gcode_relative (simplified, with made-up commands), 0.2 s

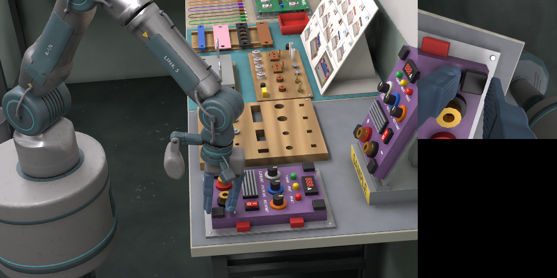R 342 -371 862, -15 4 -99, -94 29 15, 32. Base. Camera 1 -1546 1827, 24 81 -54, 94 -33 -7

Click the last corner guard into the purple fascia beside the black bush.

G91 G1 X1.5 Y-2.6 Z32.4 A-0.2 B-0.6 C0.0 S71.8
